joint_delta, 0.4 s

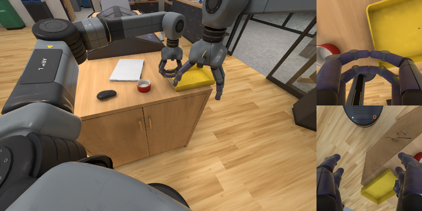R joints 133 15 -120 87 -47 80 146, 530 76 183, 0 0 -100, 0 100 0, 151, tips 22 -87 176, 22 87 176, -22 87 176, -22 -87 176. L joints 109 48 -109 75 -77 88 -35, 690 262 82, 2 0 -100, 50 -87 1, 0, tips 22 9 156, 22 -8 156, -22 -8 155, -22 7 155. Torso joints 594. Camera 120 38 484, 59 32 -74, 47 -88 0

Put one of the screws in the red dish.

R500500500501500500500500 L529652497627467528482500t500496498i500505497m500505498r500496498
